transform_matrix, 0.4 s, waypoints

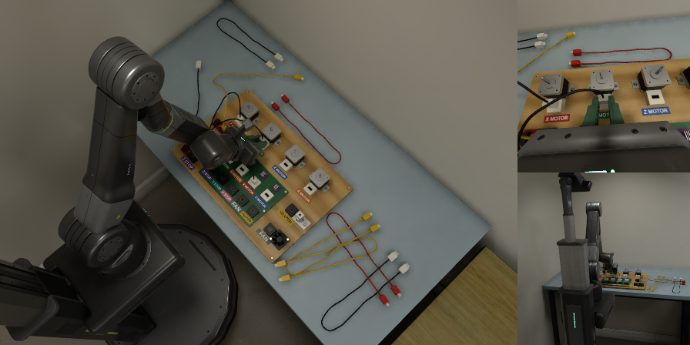R 551 -20 45, 67 0 -74, -1 -100 0, 16. Base. Camera 230 -498 1237, 20 32 -93, 74 -67 -7
matrix: 0.739 -0.005 0.674 0.551 -0.007 -1.000 0.000 -0.020 0.674 -0.004 -0.739 0.045; gripper: 0.016
base: 0.000 0.000 0.000

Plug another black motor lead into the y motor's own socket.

matrix: 0.737 -0.005 0.676 0.551 -0.008 -1.000 0.002 -0.020 0.676 -0.007 -0.737 0.046; gripper: 0.030
